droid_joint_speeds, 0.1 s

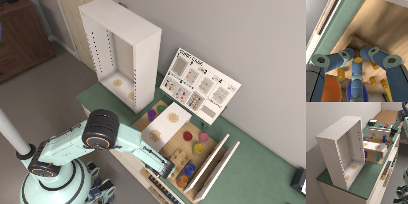R joints 52 33 106 40 32 -90, 350 -378 45, 28 2 -96, 96 10 28, 11, tips 0 -13 148, 12 7 148, -12 7 148. Torso joints 264. Base. Camera 57 -450 1071, 46 34 -82, 67 -74 7

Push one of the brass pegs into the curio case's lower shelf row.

[0.00, 0.00, 0.00, 0.00, 0.00, 0.00, 1.00, 0.000, 0.099, -0.053, -0.123, -0.070, -0.093, 0.133, -0.070, -0.093, 0.000, 0.000, 0.000, 0.00]
